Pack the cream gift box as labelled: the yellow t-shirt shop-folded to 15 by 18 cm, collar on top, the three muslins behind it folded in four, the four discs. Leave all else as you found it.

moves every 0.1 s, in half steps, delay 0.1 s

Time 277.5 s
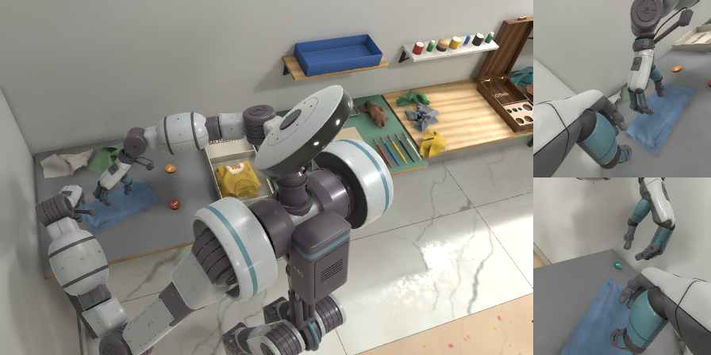C552 R397869506500600500419500442060t521517653i530598655m506597655e524787532 L372847474497600508520509402030t521467653i530417654m506417655e433838357

R500516500
R500514502t501501501i500499500
R500514500
R500516498
R500516498
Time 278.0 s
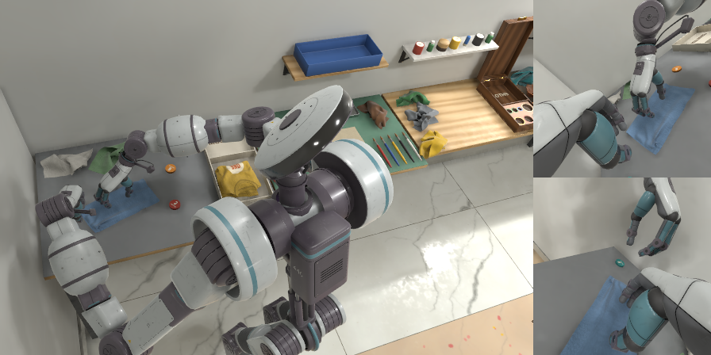C552 R397873506500600500419500442060t521518654i530598655m506598655e524789531 L372847474497600508520509402030t521467653i530417654m506417655e433839357

R500516500
R498514502
R500514502
R500516500
R500516500
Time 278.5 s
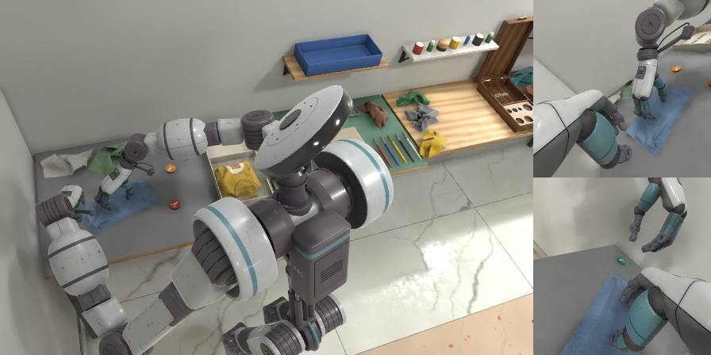C552 R397877506500600500419500442060t522518654i530598655m506598655e523791530 L372847474497600508520509402030t521467653i530417654m506417655e433838357

R500514498
R500510500
R500508500
R500504502
hold
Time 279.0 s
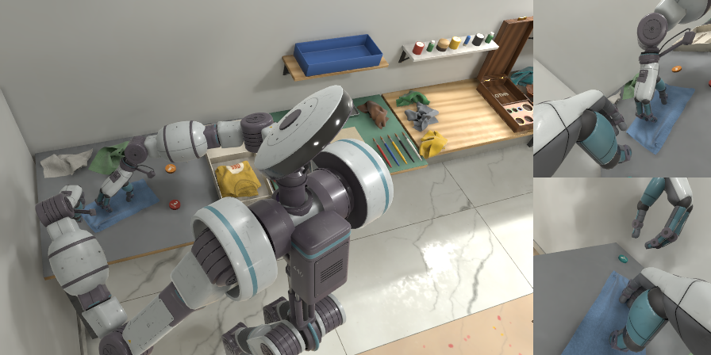C552 R397879506500600500419500442059t522518654i530598655m506598655e523793528 L372847474497600508520509402030t521467653i530417654m506417655e433838357

hold
hold
R500502500
R500504500t499500500
Rt499500499
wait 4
R500504500
hold
Rm499501500
hold
Rt500500501
Ri499501499
hold
Rt500503500i500496500m501496500
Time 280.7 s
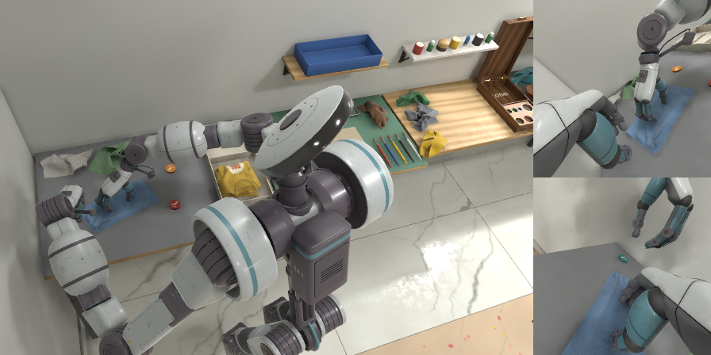C552 R397879506500600500419500442060t521518653i530598654m505598655e523793528 L372847474497600508520509402030t521467653i530417654m506417655e433839357

Rt500505500m501495500
Ri500495500m500495500
Rt500505500i500495500m500495500
R500506500t500505500i500495500m500495500
Ri500495500m500495500
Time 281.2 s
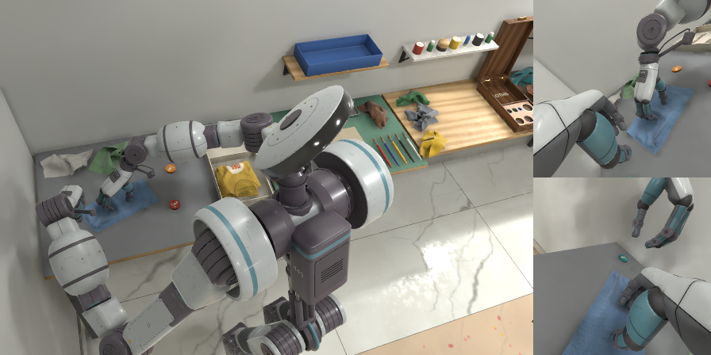C552 R397879506500600500419500442049t521521654i530591655m506591655e523793528 L372847474497600508520509402030t521467653i530417654m506417655e433839357

Rt500505500i500495500m500495500
Rt500505500i500495500m500495500
Rt500506500i500495500m500495500
Rt500506500i500495500m500495500
Rt501506500i500495500m500495500
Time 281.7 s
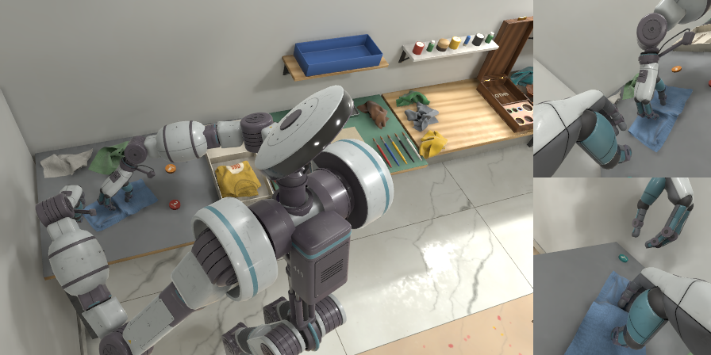C552 R397879506500600500419501442038t521526654i530584655m506584655e523792528 L372847474497600508520509402030t521467653i530417654m506417655e433839357

Rt501507500i500495500m500495500
Rt501507500i500495500m500495500
Rt500507500i500494500m500495500
Rt500507500i500494500m500495500
Rt500507500i500494500m500495500
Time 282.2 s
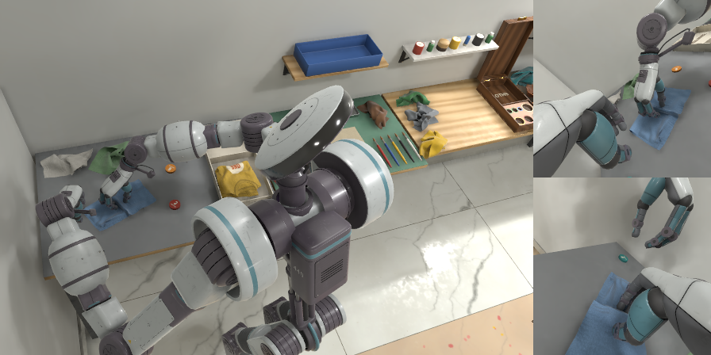C552 R397879506500600500419500442022t521533654i530576655m506576655e523792528 L372847474497600508520509402030t521467653i530417654m506417655e433839357

Rt500508500i500494500m500495500
Rt501508500i500494500m500495500
Rt501508499i500494499m500494499
Rt501508499i500493500m500494500
Rt500507499i500494500m500495500
